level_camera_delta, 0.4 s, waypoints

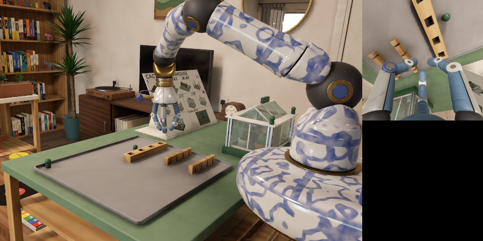R -39 301 1050, 6 100 2, 6 -2 100, 25, tips 0 -21 147, 18 10 147, -18 10 146. Base. Camera 410, 1 25 97, 100 -6 0

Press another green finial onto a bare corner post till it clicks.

R412524509498503506501t500500500i500500500m500500500 B500500500
